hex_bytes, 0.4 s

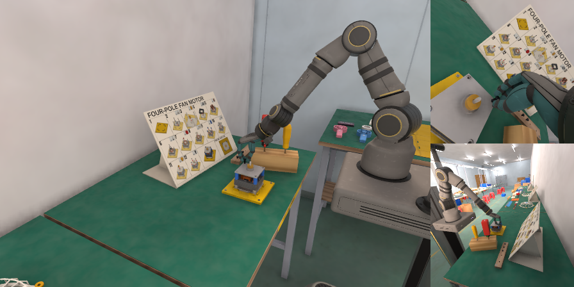R 116 475 954, -3 100 4, -88 -4 47, 4, tips 12 30 105, 21 48 105, 5 45 105. Base. Camera 577, 0 40 92, 100 -1 0

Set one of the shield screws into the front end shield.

800800800800800800E567FF7DF80180381F803805821803800800800
